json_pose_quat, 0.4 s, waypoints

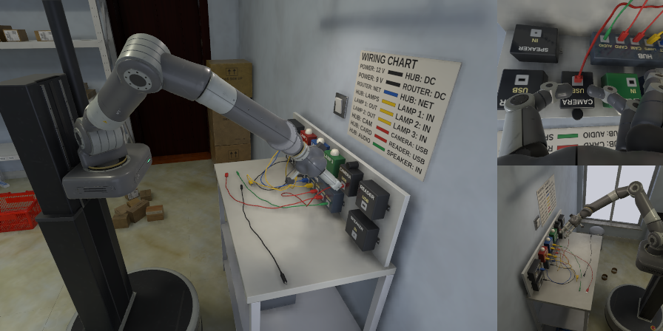R 823 -61 203, 69 22 -69, -26 97 5, 23, tips 0 -25 158, 30 115 165, 0 22 160, -30 115 165. Camera 507 -860 671, 4 89 -45, 100 -4 -1
{"arm": {"position": [0.823, -0.061, 0.203], "rotation": [0.386, -0.110, 0.913, 0.073], "gripper": 0.023, "thumb": [0.000, -0.025, 0.158], "index": [0.030, 0.115, 0.165], "middle": [0.000, 0.022, 0.160], "ring": [-0.030, 0.115, 0.165]}}

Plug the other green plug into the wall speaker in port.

{"arm": {"position": [0.806, -0.062, 0.228], "rotation": [0.271, -0.100, 0.955, 0.066], "gripper": 0.022, "thumb": [0.000, -0.024, 0.158], "index": [0.030, 0.124, 0.157], "ring": [-0.030, 0.125, 0.157]}}
